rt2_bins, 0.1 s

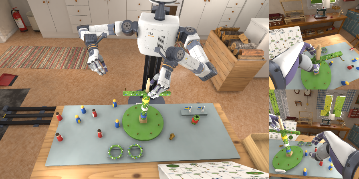R 540 -266 314, 29 60 -74, 94 -3 35, 36, tips 15 21 125, 23 72 126, 6 73 126, -10 40 66, -21 39 60. L 642 9 318, 13 -56 -82, -97 -24 1, 43, tips 15 -17 125, 24 -76 126, 6 -76 126, -10 -41 61, -22 -41 54. Base. Camera 1194 5 891, -68 -9 -72, -18 98 4

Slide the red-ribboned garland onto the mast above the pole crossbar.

0 128 128 128 128 128 128 159 128 128 128 128 128 128 128 128 128 128 128 128 128 128 128 126 138 132 129 128 127 139 128 129 128 128 126 128 128 127 128 128 128 128 128 129 129 128 128 128
